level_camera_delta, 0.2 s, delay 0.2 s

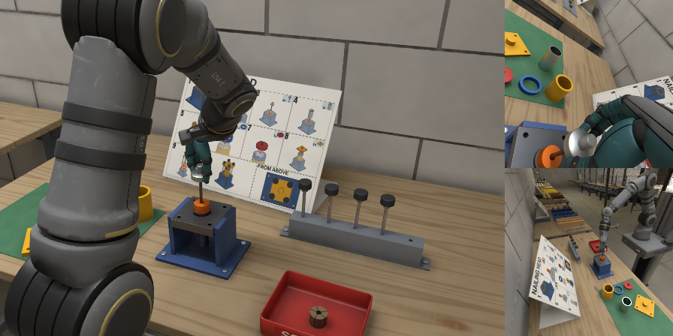R -94 418 764, 0 100 0, -49 0 87, 28, tips 14 18 104, 20 60 105, 5 58 105. Base. Camera 605, 0 47 88, 100 0 0

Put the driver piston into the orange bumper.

R500512500499500500485t502523493i498488496m500489496 B500500500
